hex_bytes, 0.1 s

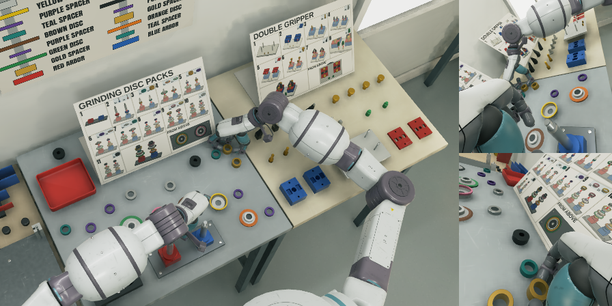R 178 1677 932, -3 98 -18, -99 0 16, 13, tips 24 33 133, 26 81 134, 8 53 89. L 65 1529 610, 1 100 1, -43 2 -90, 23, tips 25 -28 133, 27 -88 135, 9 -53 88. Base. Camera 1676, 10 87 48, 99 -11 0

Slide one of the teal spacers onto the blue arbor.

8468147B5800800800FFF8007E38137F181980C8007F97F36FD8747DE7ED82380ACCD800800800800800800800800800800800800
